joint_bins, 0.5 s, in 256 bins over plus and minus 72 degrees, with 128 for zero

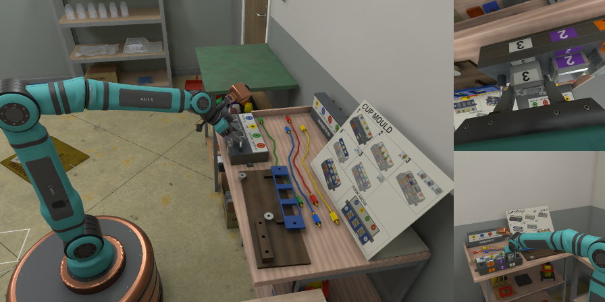R joints -32 -7 115 -21 33 31, 639 315 943, 65 18 -74, -27 96 0, 53. Camera 706 -725 1671, -8 79 -61, 99 10 0

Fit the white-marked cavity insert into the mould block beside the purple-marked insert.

128 128 129 127 126 129 100
